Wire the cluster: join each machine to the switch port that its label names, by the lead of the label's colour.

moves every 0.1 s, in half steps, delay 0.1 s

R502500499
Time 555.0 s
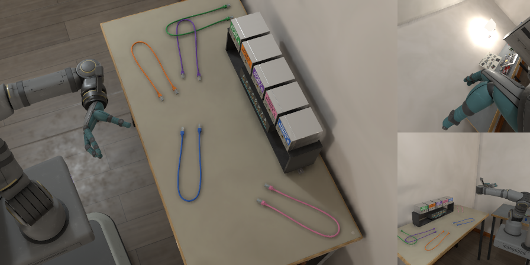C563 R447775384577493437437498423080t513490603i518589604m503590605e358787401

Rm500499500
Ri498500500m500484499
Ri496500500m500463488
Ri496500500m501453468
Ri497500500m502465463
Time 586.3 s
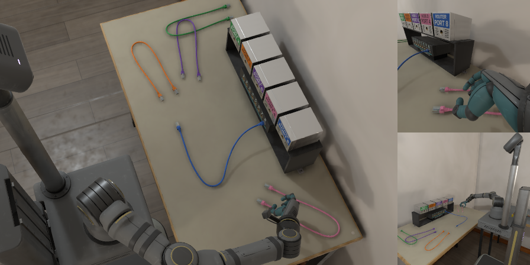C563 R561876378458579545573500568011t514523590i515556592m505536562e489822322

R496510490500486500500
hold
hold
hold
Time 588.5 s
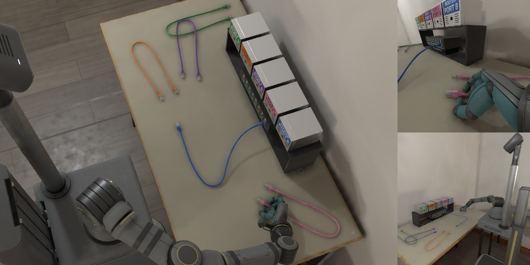C563 R554887382449570550570500572011t514523590i515556592m505536562e489831324

Ri500495500
Ri501495500
Rt500501500i501495500
Rt500501500i501495500
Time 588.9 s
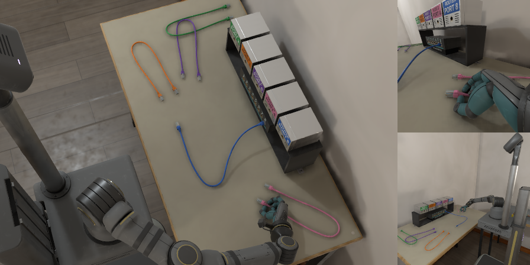C563 R554887382449570550570500572003t514528591i515550592m505536562e489831324

Rt500502500i500499500
Rt500499500i500499499
Rt501511494i502488492m500500499
Rt503521486i505479484m500500498
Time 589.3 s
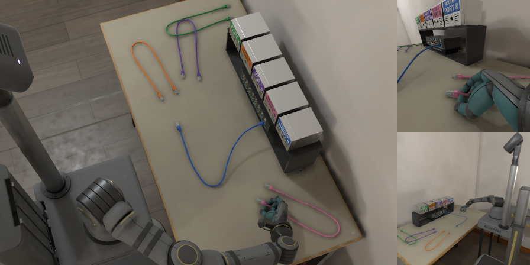C563 R554887382449570550570500572001t514528591i516548592m505536562e489831324

Rt505527478i506475476m500500497
Rt505526480i506475477m500500497
R500496500
R500492500t505527479i506474476m500500497
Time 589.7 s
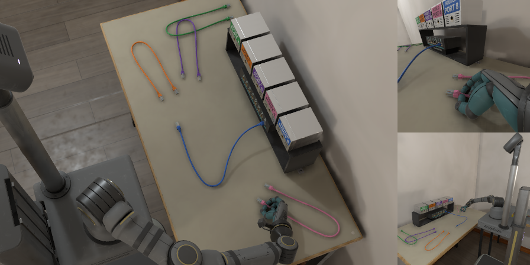C563 R554888382448570550570500572000t514531590i516546592m505537558e489831324

R500484500t505527478i507473475
R500474500
R500474500t506527476i507472473m500500498
hold
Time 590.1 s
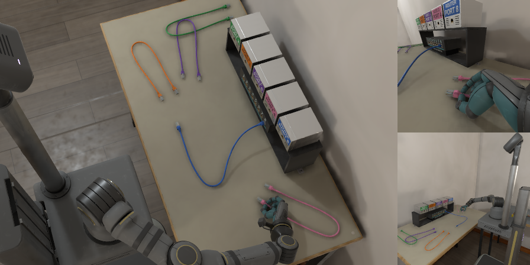C563 R554885382448570550570500572000t514532591i516547593m505537555e489828323

hold
R500498500t506527476m500501499
hold
hold
R497496503500508500500
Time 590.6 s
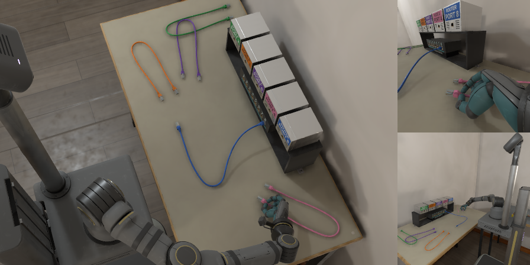C563 R554883382448570550570500572000t514532591i516547593m505537553e489828322

R495492507500520500500
R488488511500534500500
R483484515500546500500
R476480518500560500500
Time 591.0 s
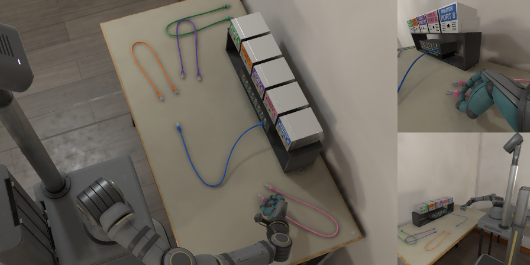C563 R553882384458570558581501559000t514532591i516547593m505538553e483824315

R472476522500570500500
R466474525500574500500
R461474529500576500500
R459476529500576500500
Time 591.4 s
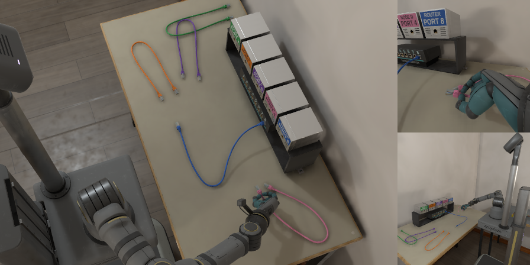C563 R548877388485570570598501520000t514532591i516547593m505538553e474809308

R456476531500576500500
R457476536499576498500
R459476544499576498500e533406598
R460478557499578498500e547438608
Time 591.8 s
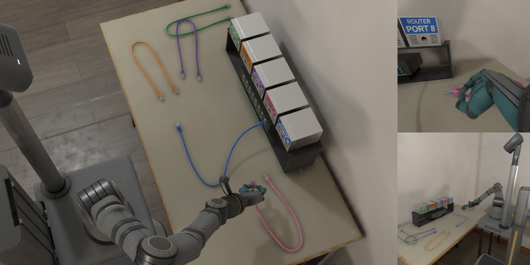C563 R542873394518570569597501474000t514532591i516547593m505538553e477787321

R455478569498576501500e558470614
R435480581497574503500e567496622
R414480587497570503500e569518626
R391484582497562503500e564536627
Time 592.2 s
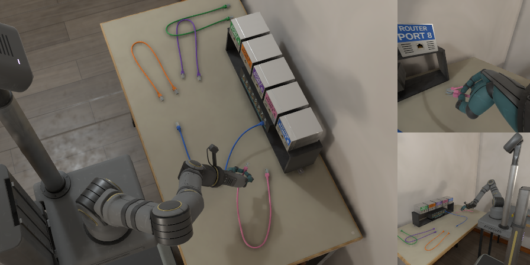C563 R533869406546570554575501434000t514532591i516547593m505538553e487784340

R382484575496552501500e553544627
R388486567496540501500
R405490562498528501500e518528612
R429494555500518503500e501508595
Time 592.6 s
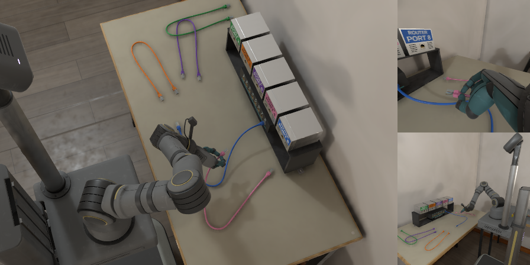C563 R514867417559571538555500416000t514532591i516547593m505538553e494790361

R450496544501510502500e488492577
R473496527501506502500e489490547
hold
hold
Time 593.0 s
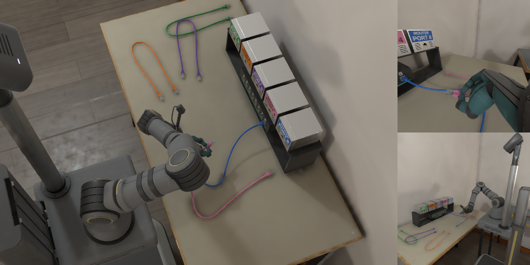C563 R507866423560571536551500414000t514532591i516547593m505538553e492789371

hold
hold
hold
B500504500
B499515500
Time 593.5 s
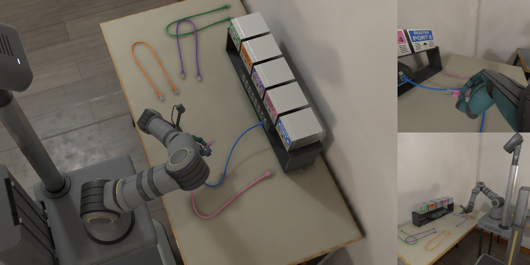C563 R507866423560572536551501414000t514532591i516547593m505538553e492789371

B498532500
B497547500
B496555500
B496556500
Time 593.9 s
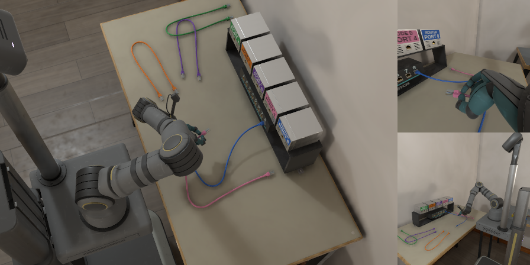C563 R500866438560572536551501414000t514532591i516547593m505538553e486789386

B496551500
B497541500
B498525500
R502500496500500500500
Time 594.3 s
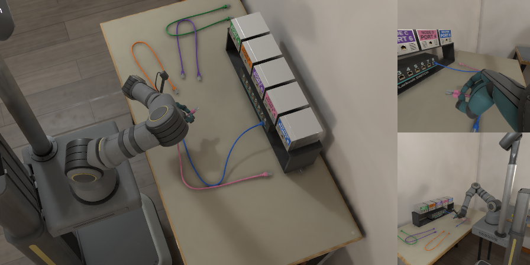C563 R493866454560572535551500414000t514532591i516547593m505538553e478789402

hold
hold
hold
hold
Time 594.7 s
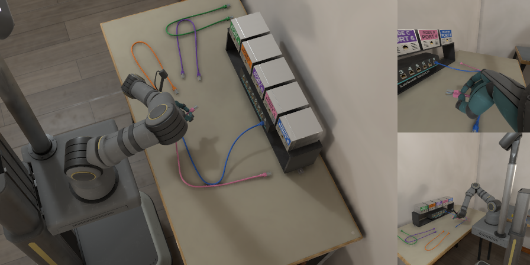C563 R493867454560572535551500414000t514532591i516547593m505538553e478789402

hold
hold
R521486506505504493500
R545474511508506488500
R581476522514510482500
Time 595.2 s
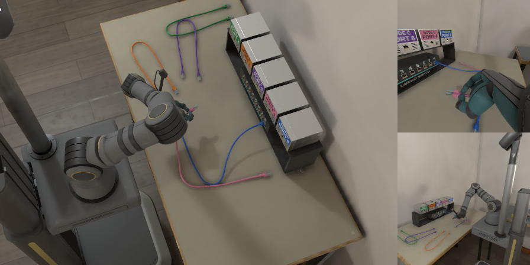C563 R495865454562570536550500413000t514532591i516547593m505538553e478789402

R609488530514510480500e507514505
R627508535516510478500e515534517
R629522538514510480500e518548524
R618534534513506481500e516554531
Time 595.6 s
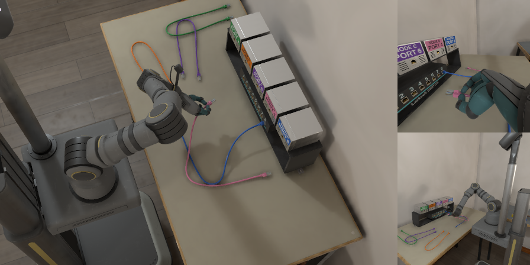C563 R514864460572559537544502410000t514532591i516547593m505538553e480793404

R602540530510502484500e514556531
R579542523508498485500
R560538517506494489500
R543532513506492492500
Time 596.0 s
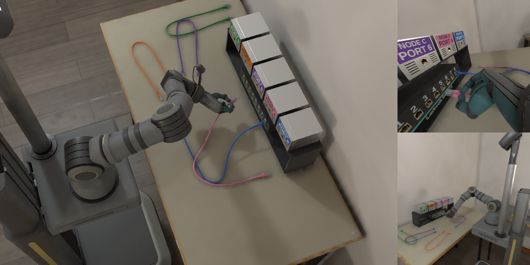C563 R531870465578550539543503410000t514532591i516547593m505538553e482802409

R531524508
R517514504503496497500
hold
hold
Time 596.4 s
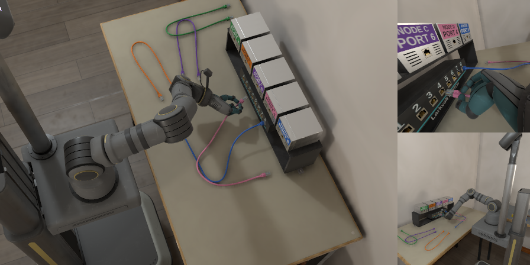C563 R536874467578547542546504411000t514532591i516547593m505538553e482804410

R502500499
hold
hold
hold
hold
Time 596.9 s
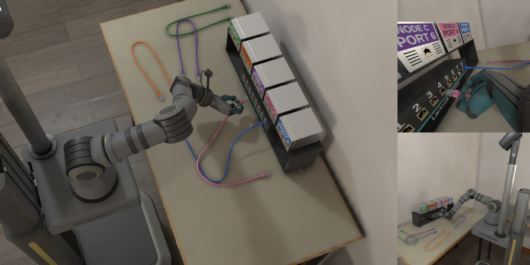C563 R536874467578547543546504411000t514532591i516547593m505538553e482804410

hold
R500500497
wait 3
R505498503500504503500
R512496508500506506500
R516496510
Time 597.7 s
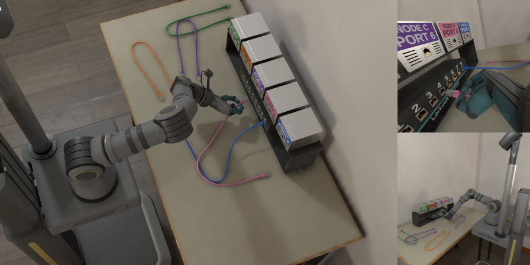C563 R537874467578548541545504411000t514532591i516547593m505538553e482805410

R515498508
R514498504
R511498504
hold
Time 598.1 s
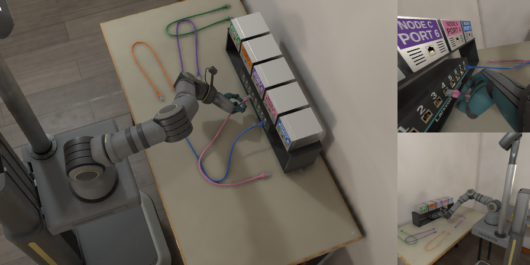C563 R539874469577549541544505410000t514532591i516547593m505538553e482805411

hold
hold
R502500499
R503500500
hold
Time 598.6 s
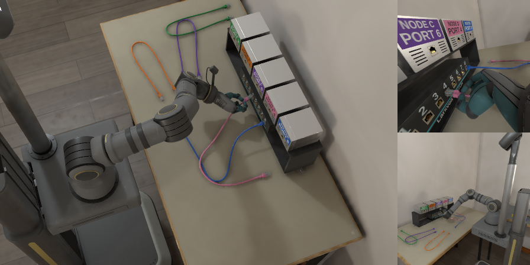C563 R540874469577549541544505410000t514532591i516547593m505538553e482805411

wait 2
R502500499
R502502499
R503504497
R503508497
R503510497
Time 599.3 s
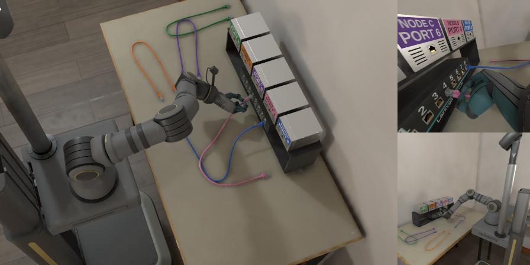C563 R540875469577548541544505410000t514532591i516547593m505538553e482806411

R505508496
R505506496
R505502493
R505502490
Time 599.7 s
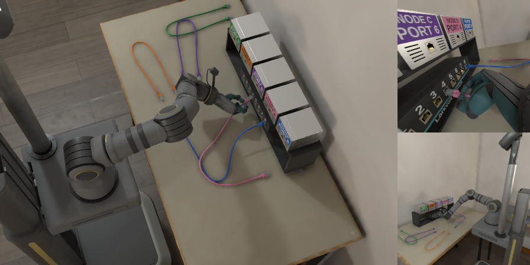C563 R540876468578548541544505410000t514532591i516547593m505538553e483807411

R505500490
R505502493
hold
hold
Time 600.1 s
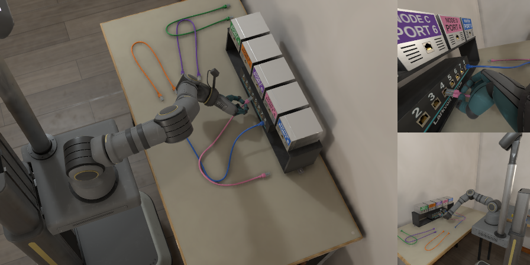C563 R541876467577548541544505410000t514532591i516547593m505538553e483806411

R503498497501504507500
R502498499502506511500
R502496499498510515500
R502496499495514515500
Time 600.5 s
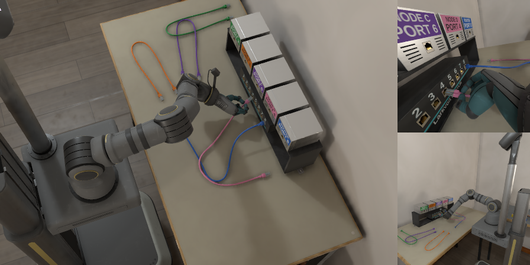C563 R540876468576551540543507410000t514532591i516547593m505538553e483806410

R500494500490516516500
R501494502490516516500
R501494502490516516500
R501494502492516515500
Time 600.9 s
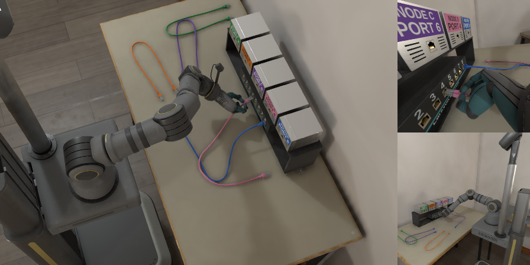C563 R540875468574560531534505406000t514532590i516547593m505538553e482807413

R503494500492516515500
R503494500493514517500
R503494500493514517500
R504494502493514517500
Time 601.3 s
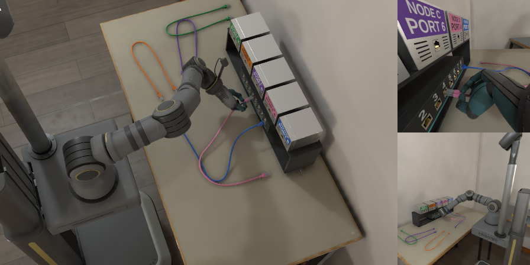C563 R539874468571568521526503404000t514532590i516547593m505538553e481808416

R504494502492514515500
R504494502493514514500
R504494502495514512500i508471471m500500499
R504494502496514511500
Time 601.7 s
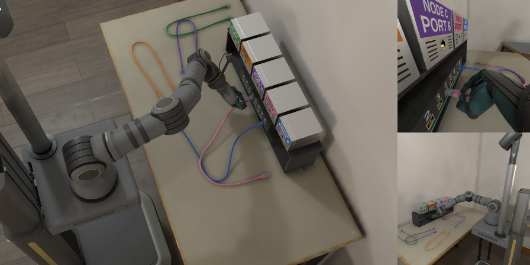C563 R539874469566574513518501402000t513533590i516547594m505538553e479810420

R505494503498512510500
R505494503498510507500
R506494500500506506500
hold
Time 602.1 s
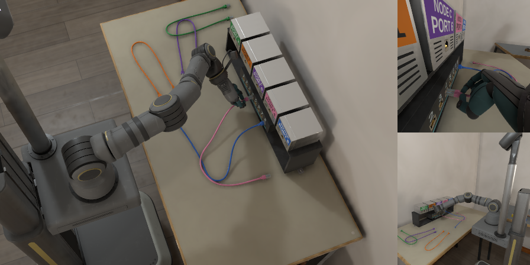C563 R539873469562578507512500401000t513533590i515548594m506538552e478812423

R507496499
hold
hold
R503498497
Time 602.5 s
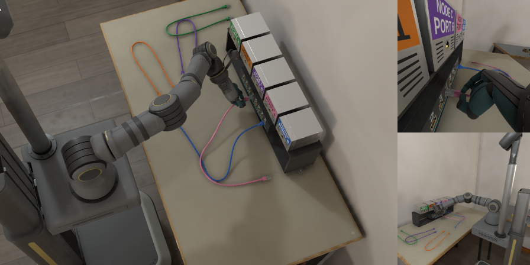C563 R539873469561579507512500401000t513533590i515548594m506537552e478812423

R498500494500500497500
R493502492502496493500
R489504488504490489500
R491504489507484483500
R491504489510478478500
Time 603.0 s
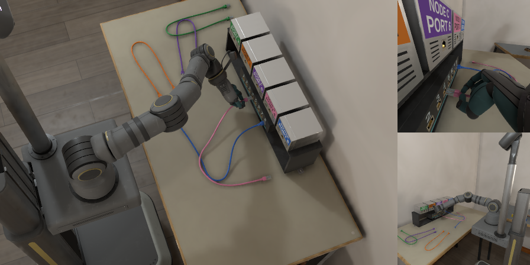C563 R538874468565576510515501401000t513533590i515547593m506537552e480809419

R492504491511476477500e512476460
R493504492511476477500e512484463
R495504494510478478500e509488471
R496504495508482482500
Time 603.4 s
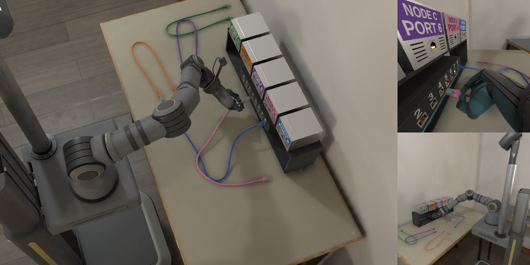C563 R537874467572565525529504404000t513533590i515547593m506537552e482806413

hold
hold
hold
R504498502486500491500
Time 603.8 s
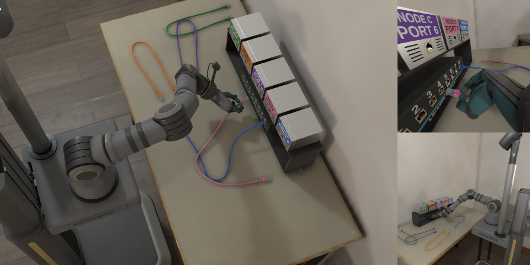C563 R536875467574560531536504407000t513533590i515547593m506537552e482805412

R510496505477498483500
R514498507477498483500
R514498507
R513498502
